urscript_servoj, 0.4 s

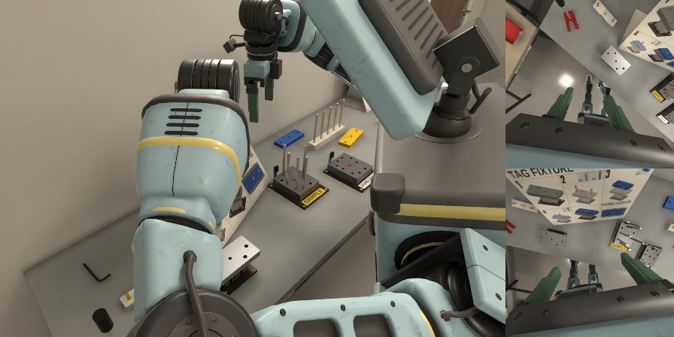R joints 121 35 -71 101 -68 115 -107, 399 -167 422, 0 0 -100, 0 -100 0, 110. L joints 129 40 -81 110 118 -106 76, 362 168 406, 1 1 -100, 0 -100 -1, 59. Torso joints 498. Base. Camera 174 525 787, 27 -74 -61, -95 -33 -3
servoj([2.1065, 0.6155, -1.2444, 1.7588, -1.1865, 2.0038, -1.8699]) # right
rq_move(0) # right
servoj([2.2435, 0.6961, -1.4142, 1.9252, 2.0647, -1.8554, 1.3293]) # left
rq_move(118) # left
set_torso([0.498])
set_base([0.000, 0.000, 0.0000])

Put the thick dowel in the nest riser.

servoj([2.1047, 0.6159, -1.2452, 1.7603, -1.1866, 2.0024, -1.8694]) # right
servoj([2.1267, 0.6763, -1.5439, 1.8732, 1.8542, -1.7069, 1.2293]) # left
rq_move(195) # left
set_base([0.000, 0.000, -0.0002])
